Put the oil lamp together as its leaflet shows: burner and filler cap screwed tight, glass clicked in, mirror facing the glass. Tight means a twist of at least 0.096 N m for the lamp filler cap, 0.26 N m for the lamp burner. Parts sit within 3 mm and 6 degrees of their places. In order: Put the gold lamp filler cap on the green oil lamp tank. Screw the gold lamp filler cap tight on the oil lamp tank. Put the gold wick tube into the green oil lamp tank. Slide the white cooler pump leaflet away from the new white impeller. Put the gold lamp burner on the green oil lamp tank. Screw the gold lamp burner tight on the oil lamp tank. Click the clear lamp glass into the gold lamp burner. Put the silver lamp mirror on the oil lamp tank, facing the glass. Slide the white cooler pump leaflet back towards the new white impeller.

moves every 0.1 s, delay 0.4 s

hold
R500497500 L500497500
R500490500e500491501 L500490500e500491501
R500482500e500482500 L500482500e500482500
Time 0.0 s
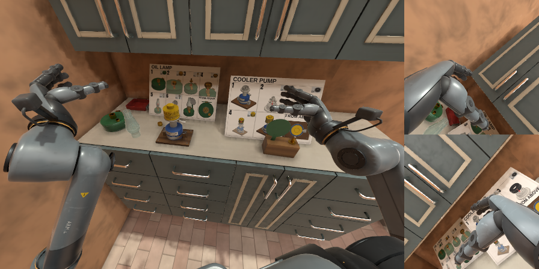C541 R562546342421499561561492579096t517487622i529606624m506607625r482607621e606601225 L426527334527488596595519476096t517513622i529394624m506393625r482393621e417614238 E484541

R500478499e500477499 L500478499e500478499
R500481499e499479498 L500481499e500480498
R500487500e499485498 L500487500e501485497
hold
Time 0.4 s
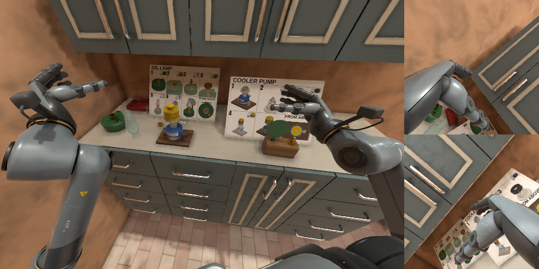C541 R562545342421499561561492579096t517487622i529606624m506607625r482607621e607602226 L426527334527488596595519476096t517513622i529394624m506393625r482393621e417615238 E484541

hold
hold
hold
hold
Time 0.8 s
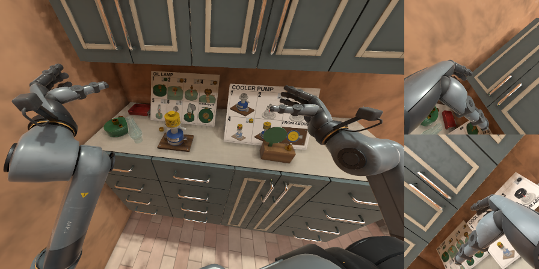C541 R562546342421499561561492579096t517487622i529606624m506607625r482607621e606601225 L426528334527488596595519476096t517513622i529394624m506393625r482393621e417614238 E484541

R491507502500495500500 L509510497500494500500
R483514504500492499500 L519523494500488500500
R482516502500494500500 L529533493500483500500e529514492
R484512499500497501500 L535537492500480500500e528512494
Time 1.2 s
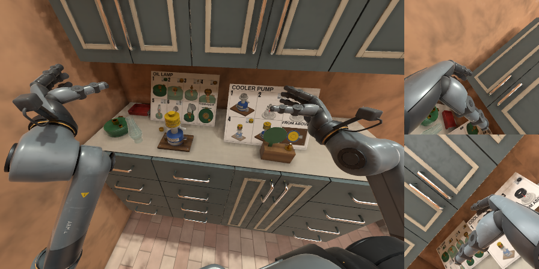C541 R562546342421499561561492579096t517487622i529606624m506607625r482607621e606601225 L426528334527488596595519476096t517513622i529394624m506393625r482393621e417614238 E484541

R489506498 L534536491500481500500e526509497
L530532492500483501500e516504502
L523524494500487501500e504499507
R500500500 L516517496500491500500e502498507
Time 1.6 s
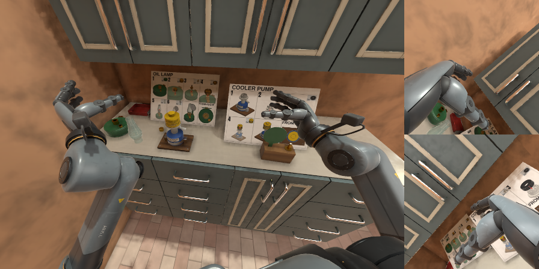C541 R556551343416499555555492583096t517487622i529606623m506607625r482607621e607600225 L434538332508488599598519495096t517513622i529394623m506393625r482393621e425618236 E484541

L508510498500495500500
hold
hold
hold
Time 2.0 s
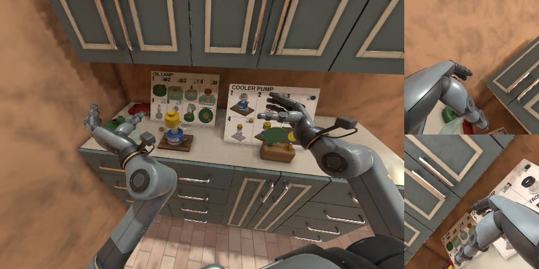C541 R554552342416499554554492584096t517487622i529606623m506607625r482607621e606601225 L445550329485488598597519517096t517513622i529394623m506393625r482393621e432620236 E484541

hold
B500500505
B500500513
L500500500 B500500523
L499500500 B500500533
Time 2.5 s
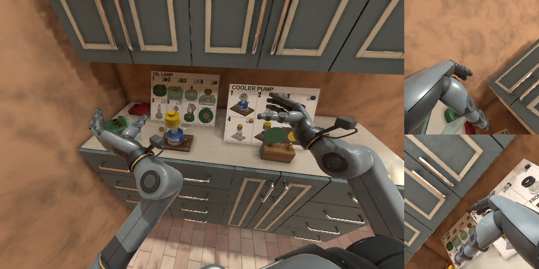C541 R554552342416499554554492584096t517487622i529606623m506607625r482607621e606601225 L446552328482488598596519520096t517513622i529394623m506393625r482393621e432620237 E484541

R498500500 B500500541
L499500499 B500500549
L499500499 B500500556
B500500563
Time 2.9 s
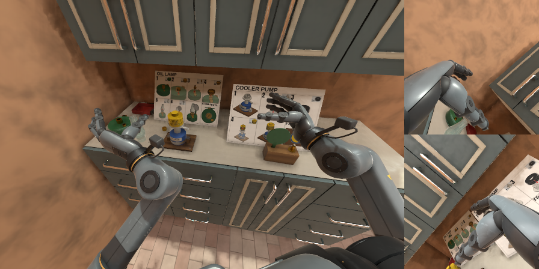C541 R554552342416499554554492584096t517487622i529606623m506607625r482607621e606601225 L446552328482488598596519520096t517513622i529394623m506393625r482393621e432620237 E484541

R499500500 B500500569
R499500501 L499500500 B500500573
B500500577
B500500580
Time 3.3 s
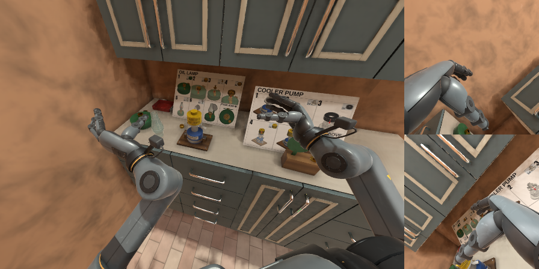C541 R554552342416499554554492584096t517487622i529606623m506607625r482607621e606601225 L446552328482488598596519520096t517513622i529394623m506393625r482393621e432620237 E484541

B500500583
B500500584
B500500584
B500500584
